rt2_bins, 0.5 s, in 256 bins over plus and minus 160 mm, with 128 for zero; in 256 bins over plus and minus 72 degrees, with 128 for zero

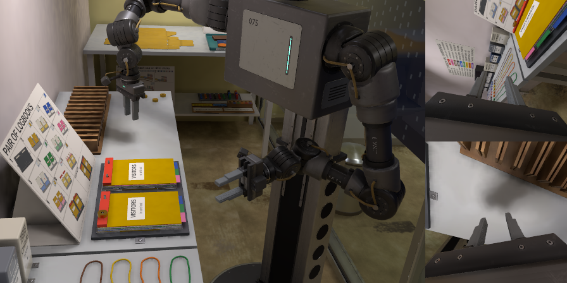R 291 -470 941, 0 0 -100, 3 -100 0, 40. L 366 113 969, 99 -6 -10, -10 1 -100, 40. Base. Camera 1024 861 1616, -57 -68 -46, -78 62 5

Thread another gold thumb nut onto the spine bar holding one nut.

0 60 65 123 128 128 139 161 128 128 128 128 128 128 163 128 128 128
